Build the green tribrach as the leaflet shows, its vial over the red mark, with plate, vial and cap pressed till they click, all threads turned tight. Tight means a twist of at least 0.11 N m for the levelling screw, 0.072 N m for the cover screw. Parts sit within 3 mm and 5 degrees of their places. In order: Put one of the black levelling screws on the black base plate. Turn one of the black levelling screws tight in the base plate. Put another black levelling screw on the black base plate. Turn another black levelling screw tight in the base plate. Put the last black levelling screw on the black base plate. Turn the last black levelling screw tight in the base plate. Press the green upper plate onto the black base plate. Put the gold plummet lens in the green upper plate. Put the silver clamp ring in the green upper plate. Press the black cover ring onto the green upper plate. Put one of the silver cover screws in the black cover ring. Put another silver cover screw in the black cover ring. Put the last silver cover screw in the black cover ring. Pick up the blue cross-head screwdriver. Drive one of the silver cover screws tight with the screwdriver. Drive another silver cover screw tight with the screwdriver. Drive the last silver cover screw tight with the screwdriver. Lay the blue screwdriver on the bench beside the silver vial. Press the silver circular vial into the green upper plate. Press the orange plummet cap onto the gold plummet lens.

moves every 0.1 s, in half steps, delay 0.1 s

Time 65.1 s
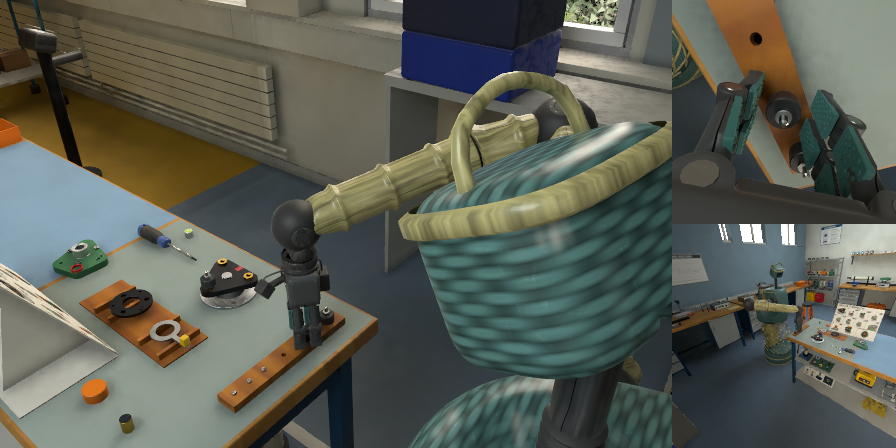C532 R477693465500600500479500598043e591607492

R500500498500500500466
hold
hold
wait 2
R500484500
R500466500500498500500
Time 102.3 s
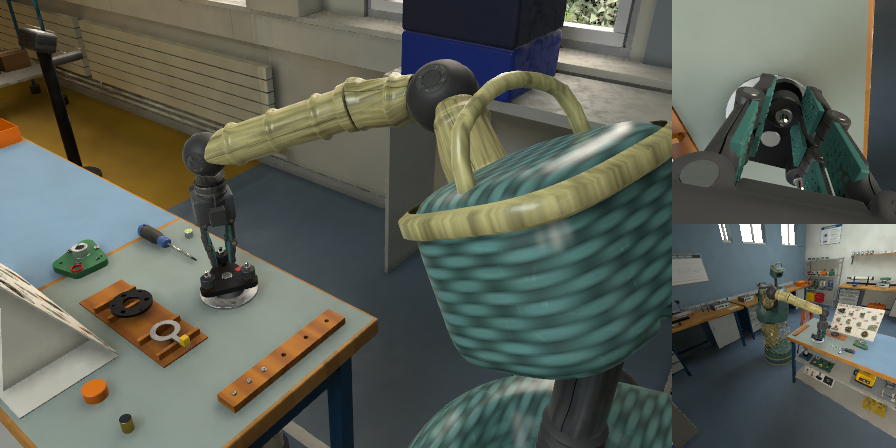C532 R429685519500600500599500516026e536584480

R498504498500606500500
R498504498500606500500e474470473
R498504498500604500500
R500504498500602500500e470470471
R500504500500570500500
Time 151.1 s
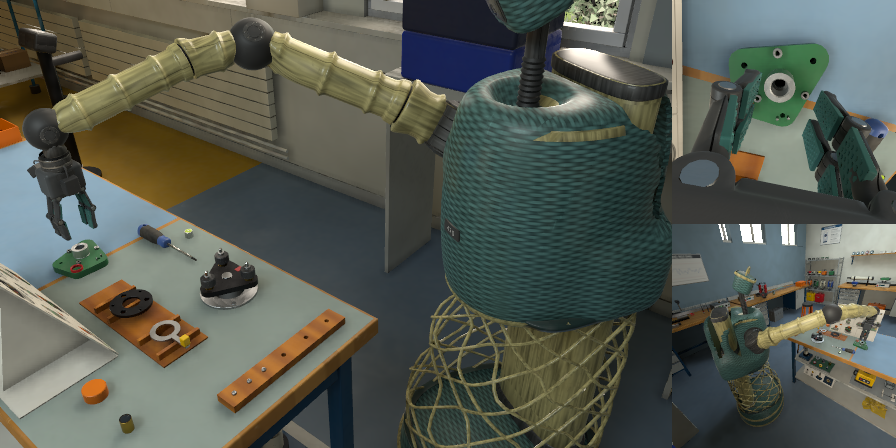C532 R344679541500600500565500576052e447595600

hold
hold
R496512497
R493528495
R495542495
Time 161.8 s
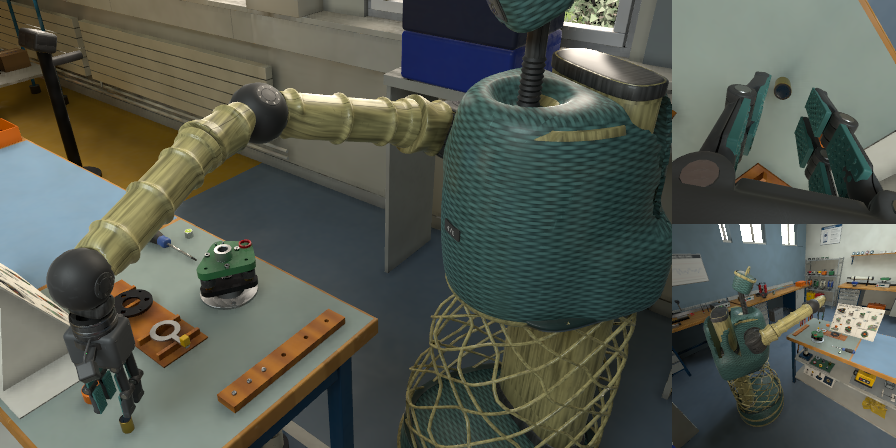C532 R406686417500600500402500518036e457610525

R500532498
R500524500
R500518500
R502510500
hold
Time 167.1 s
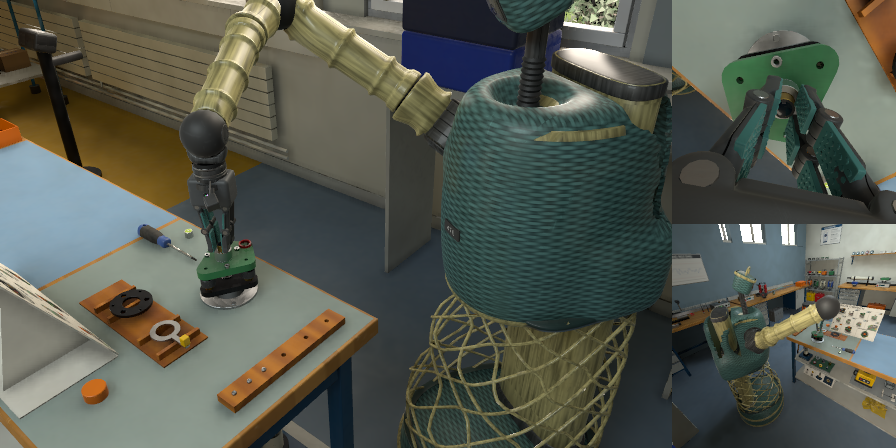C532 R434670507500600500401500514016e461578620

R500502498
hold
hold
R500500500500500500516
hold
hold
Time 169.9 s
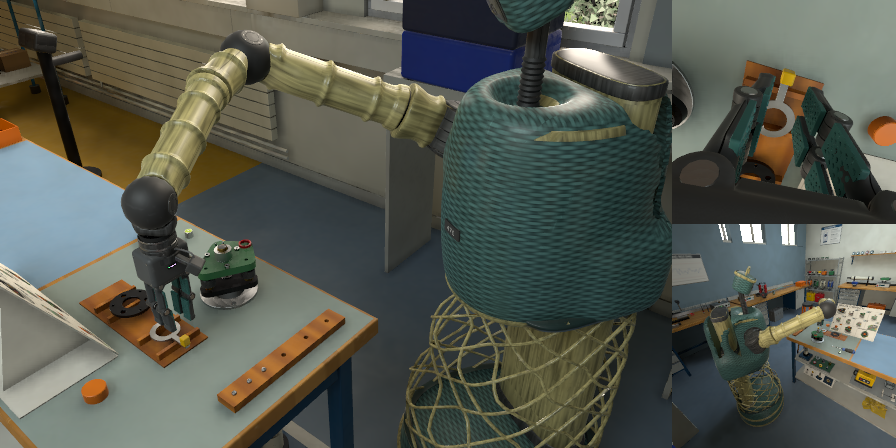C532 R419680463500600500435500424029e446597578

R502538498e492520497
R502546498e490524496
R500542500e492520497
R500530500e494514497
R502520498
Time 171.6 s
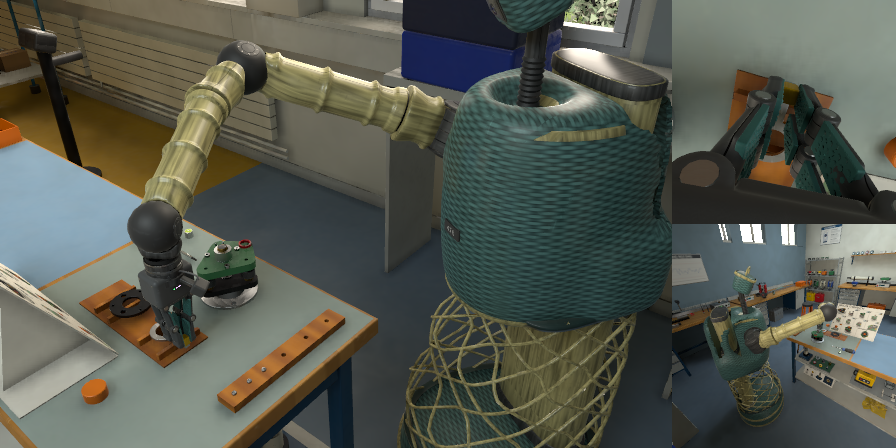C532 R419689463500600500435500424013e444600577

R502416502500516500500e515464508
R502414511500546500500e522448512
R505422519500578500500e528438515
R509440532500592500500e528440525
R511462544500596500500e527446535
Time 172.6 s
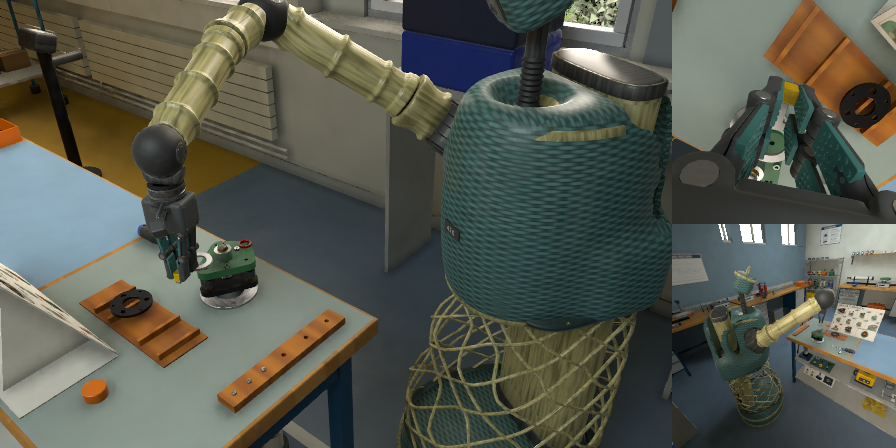C532 R422664479500600499409500541013e457575591

R510492548500596498500e537452522
R510492548502596500500e539452521
R512494549502596500500e544450517
R512494549500596500500e546450514
R510492548500598500500e549450512
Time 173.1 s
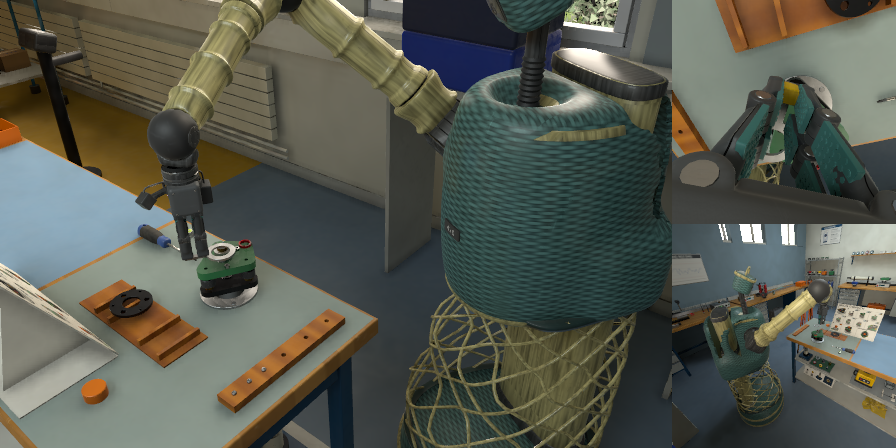C532 R425663492500600500479500598013e468562597

R512492553500598498500
R511494555500596498500
R513492559500594500500e560450506
R514492561502592500500e560454508
R513498559500580500500e554460505
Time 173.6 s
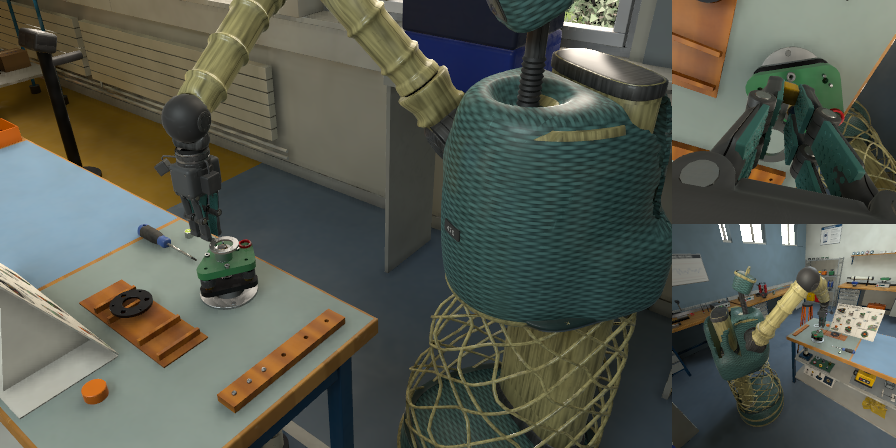C532 R428661508500600500566500575013e483547600

R510504550500562500500e542468503
R507512530502540498500
R504518511502518498500
R500514500500506500500
hold
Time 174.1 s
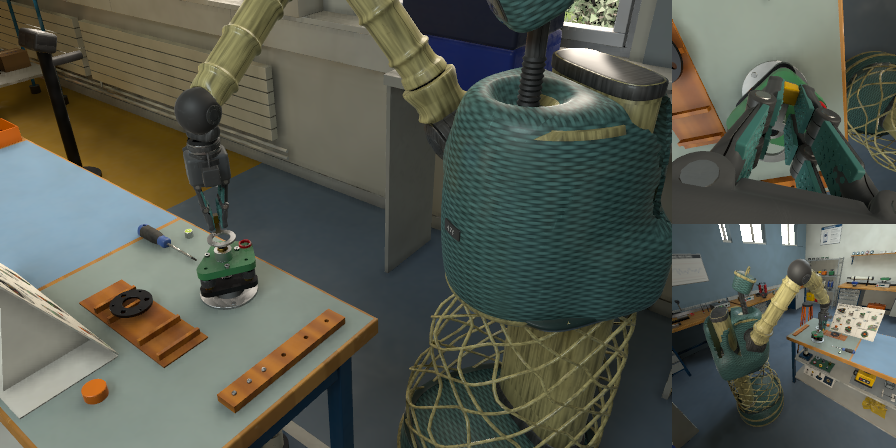C532 R430664518500600500594499533013e492541599

hold
hold
hold
R500514502
R500528502
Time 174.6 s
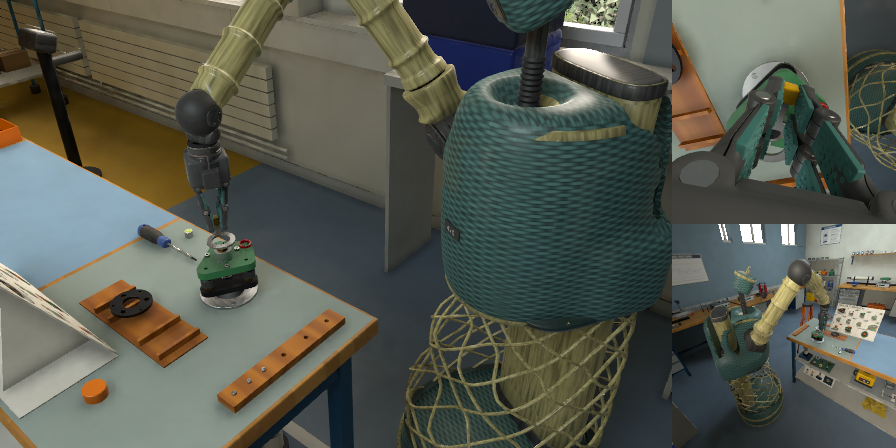C532 R430664518500600500594500533013e492541599

R500530500
R500522500e488508496
R502518500e488508498
R502520500e491508494
R500520498e491506492
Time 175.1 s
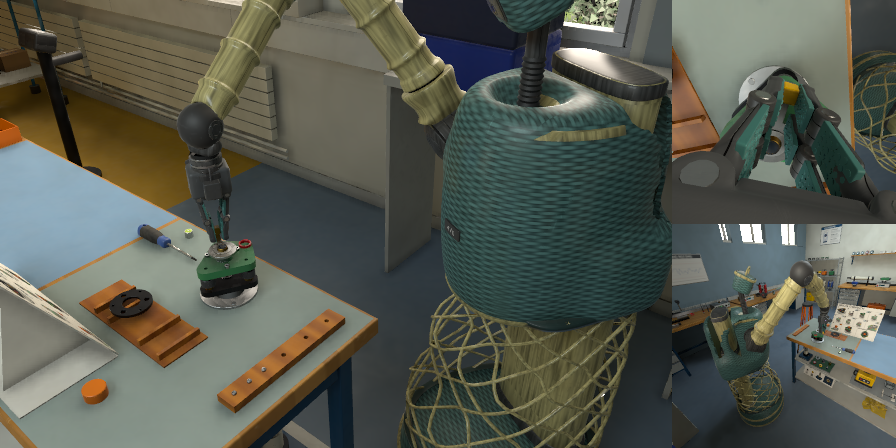C532 R430671519500600500594500533013e489543597

R500516498e493504493
Re497502495
hold
R500500500
hold
R500500500500500500515
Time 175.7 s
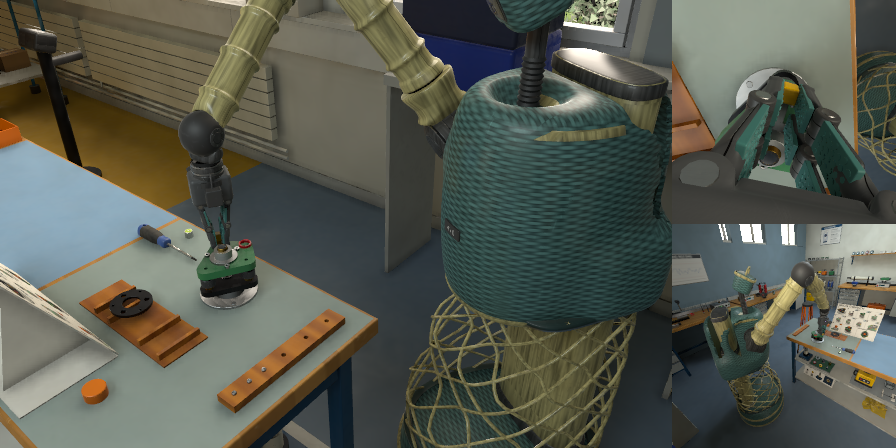C532 R430674519500600500594500533013e488543597

hold
hold
hold
hold
hold
R500476498
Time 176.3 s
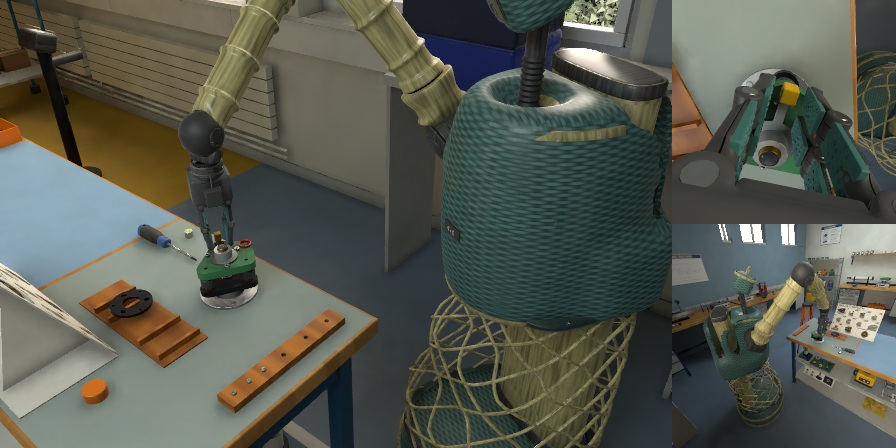C532 R430674519500600500594500533028e488543597

R500450498500498500540e519488517
R495424495500490500540e520490528
R482418489500480500540e508498526
R452454474502466500540e471522505
R426500456502452500533e434548483
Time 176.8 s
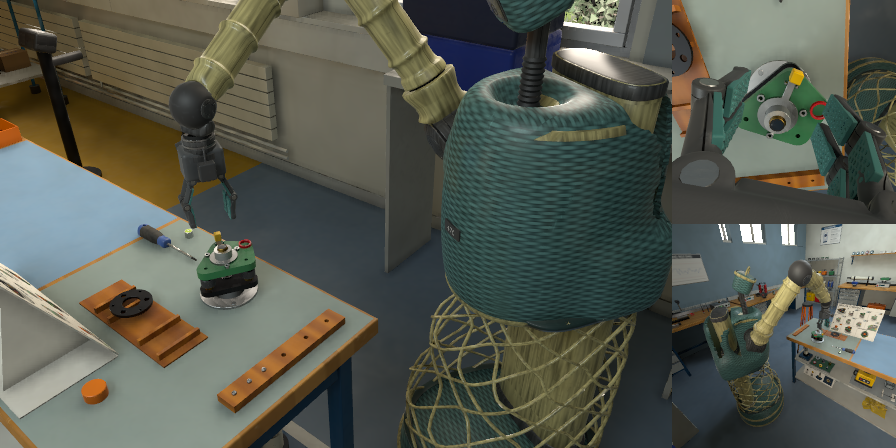C532 R427658517500600499590501544072e492541602

R415534448500442498500e415566472
R415544450500438500500e414572470
R419544452500436502500e420576469
R419544450500434502500e424578467
R417546450498438502500
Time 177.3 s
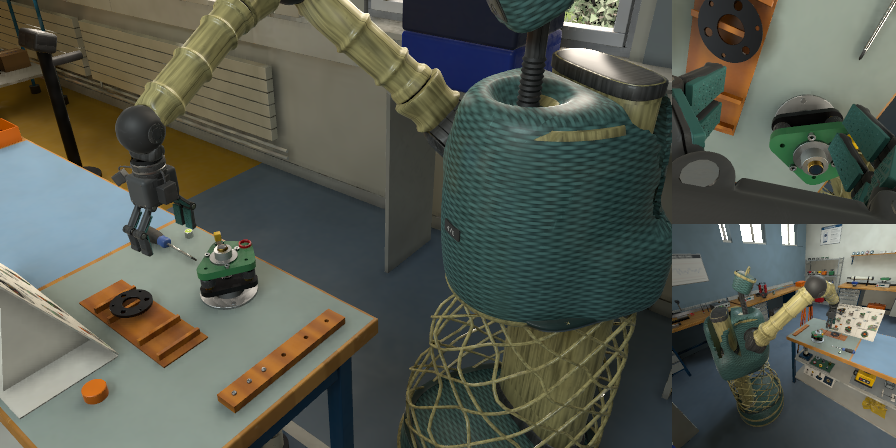C532 R404667503501600501552499585102e471559595

R419548452498444502500
R435552461500454502500
R452554470500464502500e460560469
R475544482500480502500e474542486
R493532495500492502500
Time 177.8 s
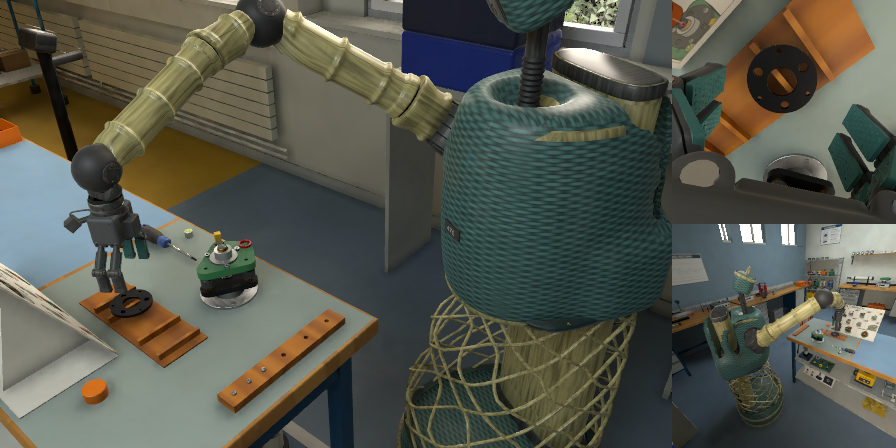C532 R387680493501600500510499599102e455578584

R500516500
hold
hold
R500522500
R500542498
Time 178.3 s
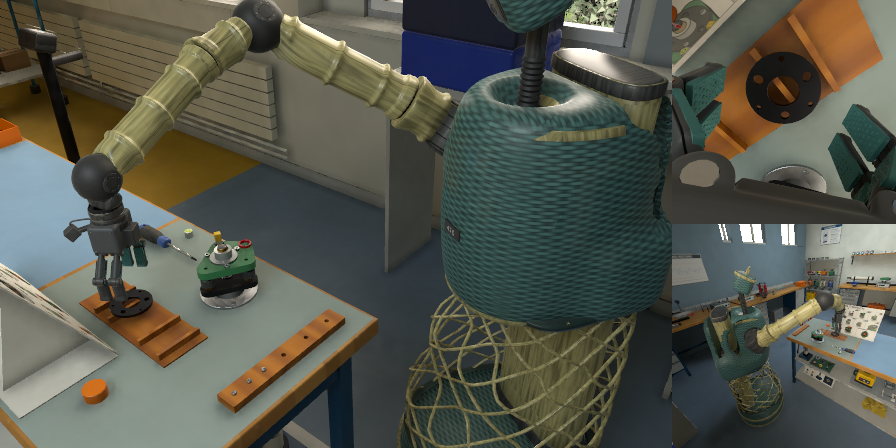C532 R386683493500600500508500600102e454581583

R500550498500498500500
R500546500
R502534500
R500522498e493514503
hold
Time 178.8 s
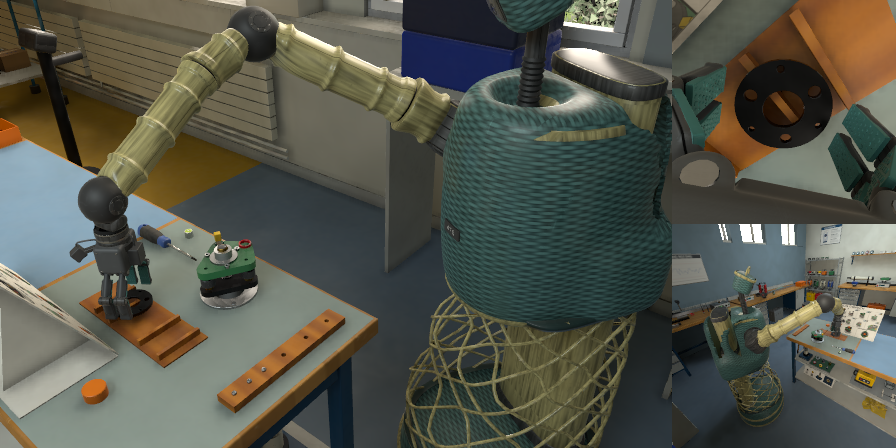C532 R387696492500600500508500600102e451586581

hold
R502500500
R502500500500500500460
R500500500500500500460
R500500500500500500460
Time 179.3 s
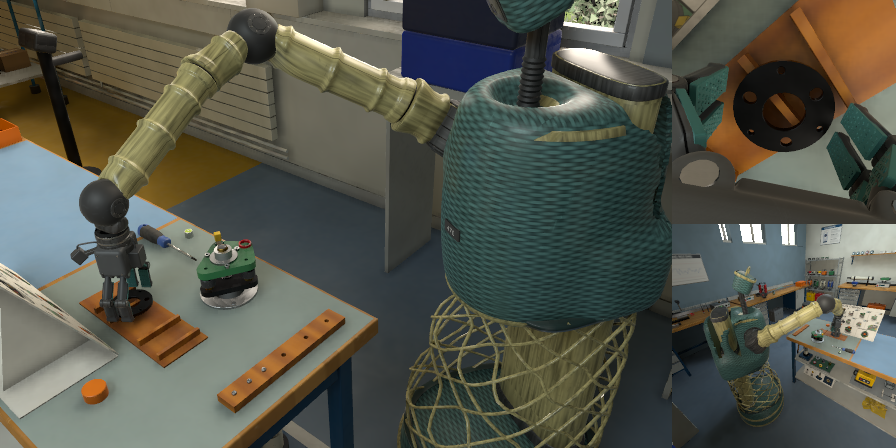C532 R387696493500600500507500600085e451586582

R502500498500500500460
R500500498500500500490
R500500500500500500490
R500500500500500500490
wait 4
R502482500
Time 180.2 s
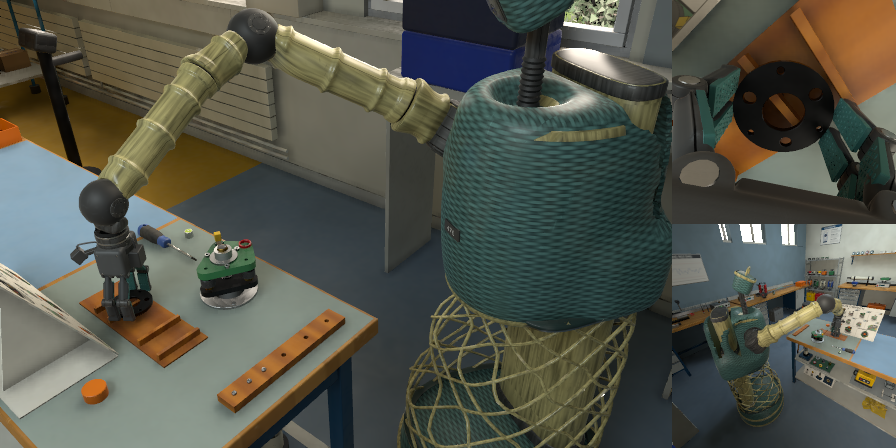C532 R387696493500600500507500600084e451586581

R502460500
R504428501500502500500
R508406501500506500500e524460516
R531406509500512500500e530450527
R554418517500518500500
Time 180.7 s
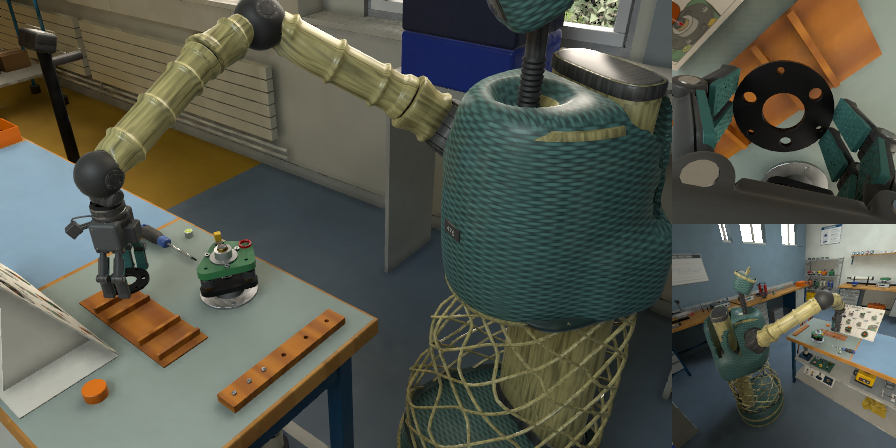C532 R388679493500600500511500599084e454579584

R577438523500522500500
R593456527500524498500e550436543
R600466530500526498500e552440545
R598468532500526498500e556442541
R600468530500526498500e559444538
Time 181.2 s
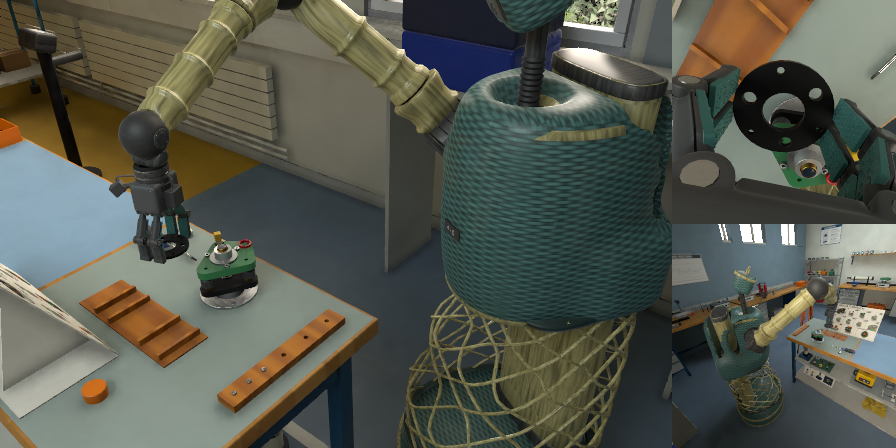C532 R411665500499600499533501594084e468561595

R599472526500524498500e559448534
R585492524502520498500e547462524
R566516521500516498500e530476513
R537528512501510496500e510492504
R512528504500504498500e495504495
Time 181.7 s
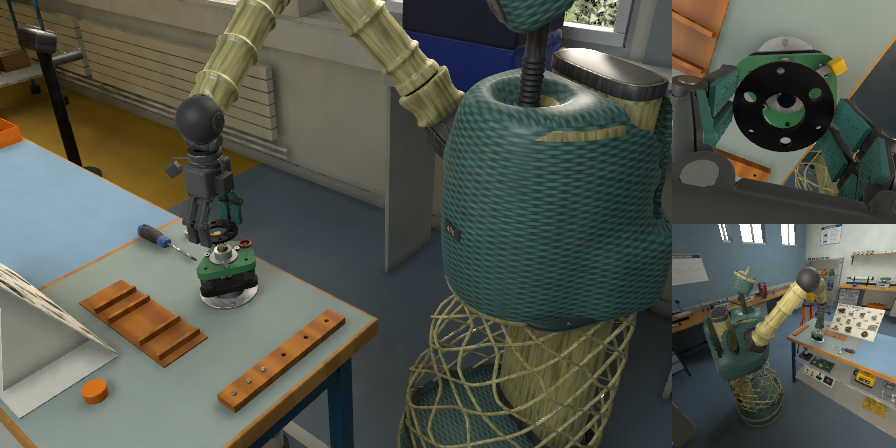C532 R434664507500600500551500586084e482549603

R500520500
hold
hold
hold
R500516498
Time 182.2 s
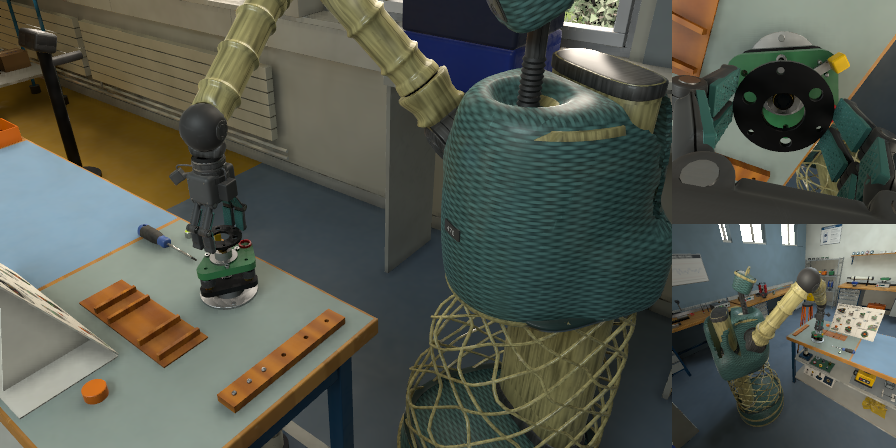C532 R434666507500600500551500586084e481549602

R500530500
R500530500
R502524498
R502522498
R500520500e488508496
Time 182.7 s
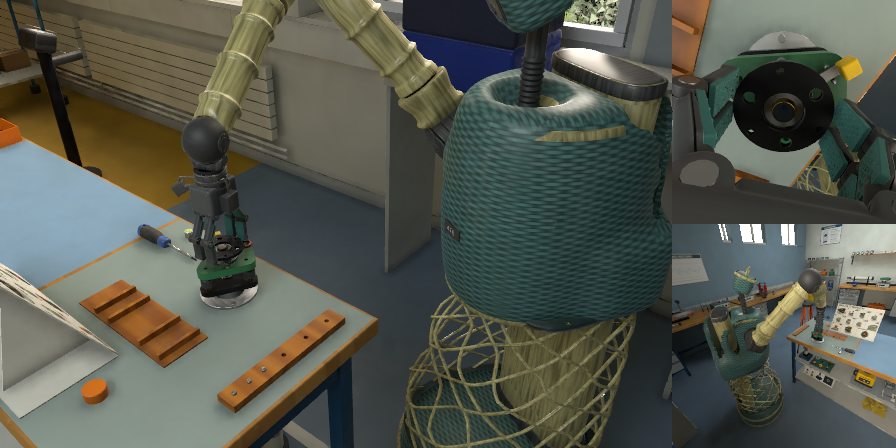C532 R434673507500600500551500586084e480551599

R500516500e490510500
R500514500
hold
hold
R500502500
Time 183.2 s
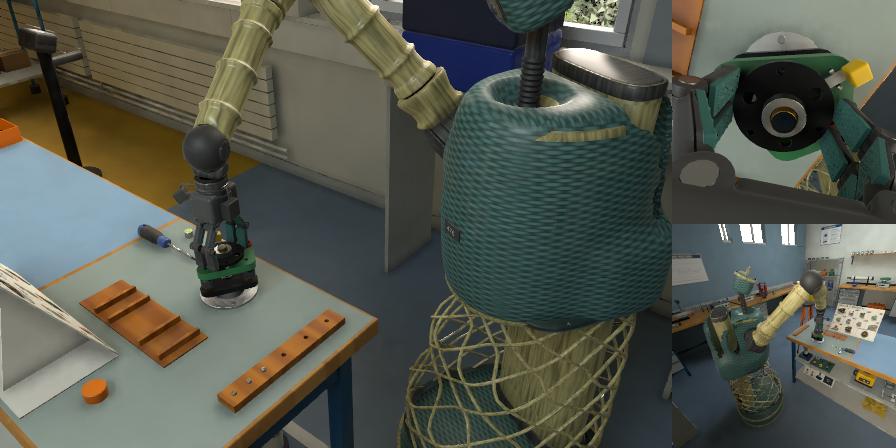C532 R434677507500600500551500586084e478552599

hold
R500502500500500500516
hold
hold
hold
hold
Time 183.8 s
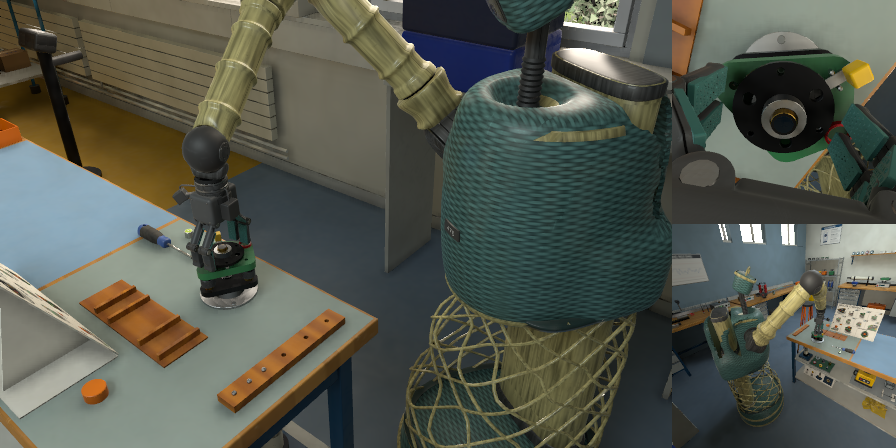C532 R434677507500600500551500586101e478552598

hold
R500476500
R502450500500498500460
R505422495500484500460e518486529
R508412485500464500460e511496532
R517440460500438500460e490510513
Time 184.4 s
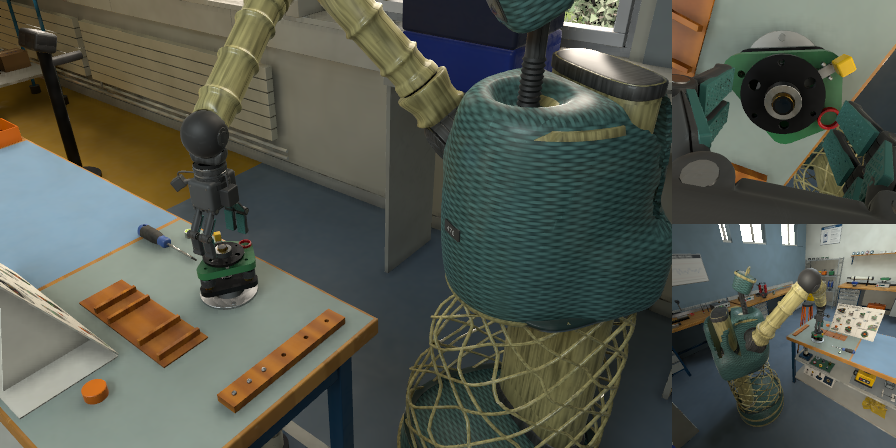C532 R435664506500600500543500590068e481550604

R529478434500414500465e466528484
R533508424502404500500e452538470
R532524430502402500500e449546467
R531528436500400500500e449550467
R530528440498402500500e453550468
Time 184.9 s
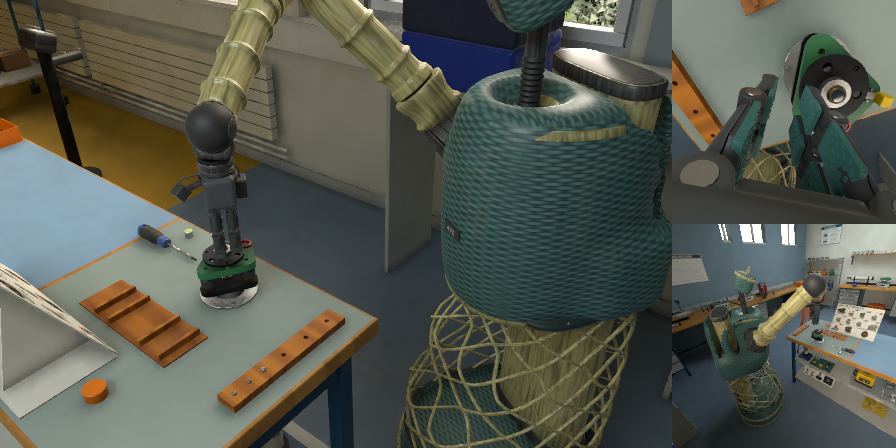C532 R441661491500600501470499595024e472557599

R528526442500402500500e454550468
R528524442500402500500e457550465
R526526441500402498500e460550461
R528526442500402498500e462550459
R528526442500402500500e466550458
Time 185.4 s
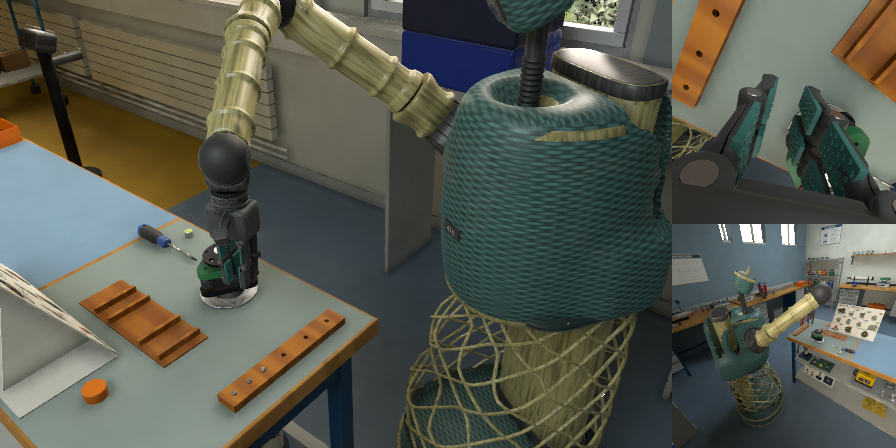C532 R450669473500600501402500522024e458574586

R528526442498402500500e469550454
R530528440498402500500e471550451
R531528436500402500500e474552445
R532530430500402500500e478552436
R532532428500408500500e483550432
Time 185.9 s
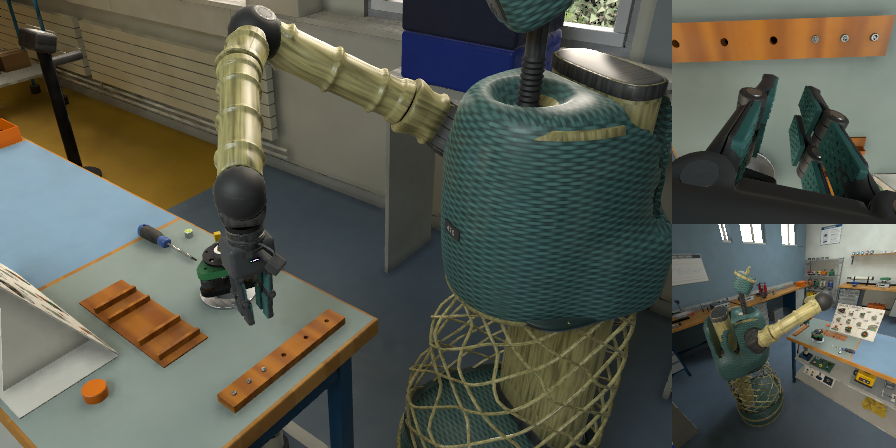C532 R458677456500600500425500433024e451588570

R531534436500424500500e488546439
R526536450498442500500e492540450
R515530470498466500500e495526471
R506524491500484500500e496516489
R500514500
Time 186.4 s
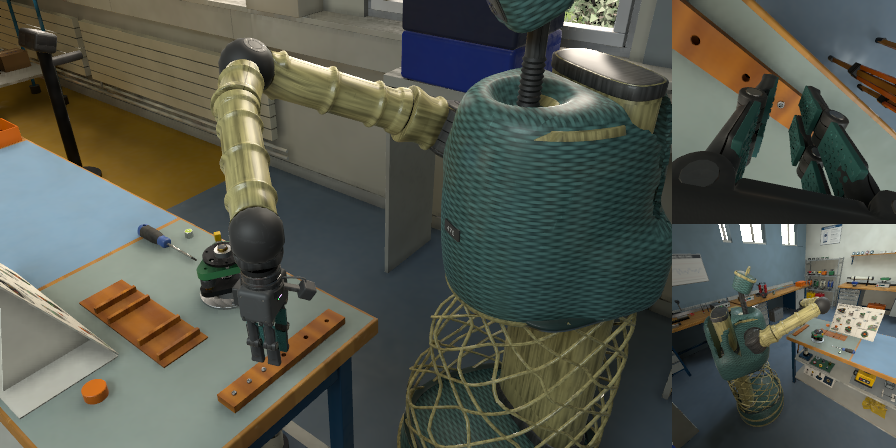C532 R464685443501600500471501404024e449596559

hold
hold
hold
hold
R502514500
R504526501
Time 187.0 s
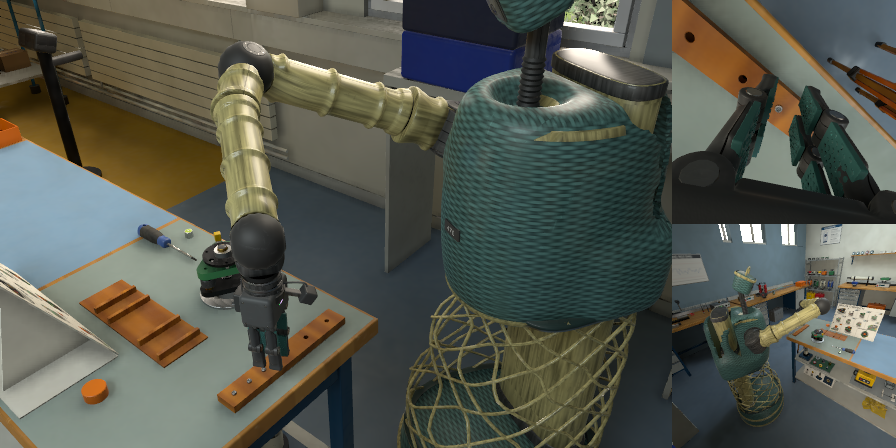C532 R464687443500600500473500404024e448597559

R504530499
R502526498
R500520500e494514499
R500514502e493514503
R500508500e498506502
